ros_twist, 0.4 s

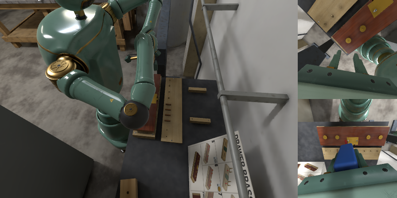R 350 -85 275, -1 -1 -100, -24 97 -1, 42. L 316 138 182, 0 0 -100, -79 -61 0, 38. Base. Camera 451 -567 811, -13 56 -82, 99 14 -6

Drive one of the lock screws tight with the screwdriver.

right_twist: {linear: {x: 0.009, y: 0.132, z: -0.014}, angular: {x: -0.01, y: 0.02, z: 0.00}}
right_gripper: {position: 0.028}
left_twist: {linear: {x: 0.000, y: 0.000, z: 0.000}, angular: {x: 0.00, y: 0.00, z: 0.00}}
left_gripper: {position: 0.038}
cmd_vel: {linear: {x: 0.000, y: 0.000}, angular: {z: 0.000}}
